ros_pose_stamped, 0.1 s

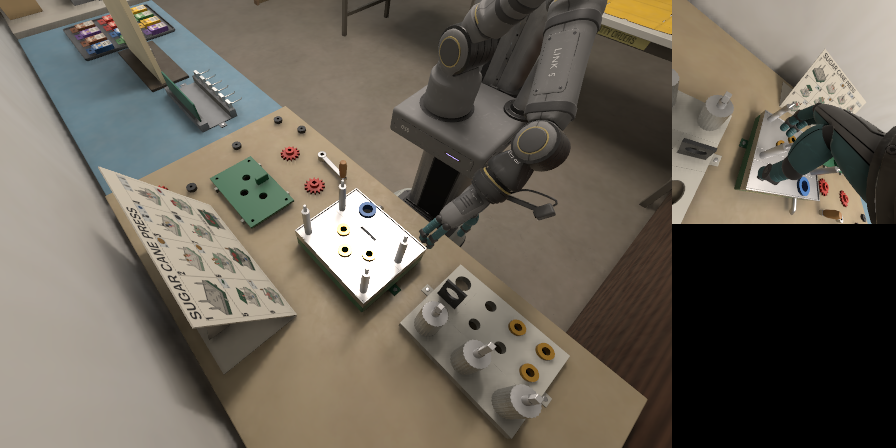R 443 252 206, 0 -1 -100, 91 -42 1, 58, tips 13 4 105, 18 74 105, 4 74 105. Base. Camera 805 326 718, -38 -40 -83, -72 70 -1
pose: {position: {x: 0.4428, y: 0.2516, z: 0.2062}, orientation: {x: 0.843, y: 0.538, z: -0.003, w: 0.005}}
gripper: {position: 0.0582}
thumb: {thumb_x: 0.0133, thumb_y: 0.0035, thumb_z: 0.1047}
index: {index_x: 0.0177, index_y: 0.0743, index_z: 0.1052}
middle: {middle_x: 0.0039, middle_y: 0.0744, middle_z: 0.1050}
base: {forward: 0.0000, left: 0.0000, turn_left: 0.000}

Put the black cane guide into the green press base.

pose: {position: {x: 0.4500, y: 0.3119, z: 0.1898}, orientation: {x: 0.755, y: 0.656, z: 0.002, w: 0.003}}
gripper: {position: 0.0583}
thumb: {thumb_x: 0.0133, thumb_y: 0.0031, thumb_z: 0.1047}
index: {index_x: 0.0177, index_y: 0.0745, index_z: 0.1052}
middle: {middle_x: 0.0040, middle_y: 0.0737, middle_z: 0.1050}
base: {forward: -0.0001, left: -0.0002, turn_left: 0.000}
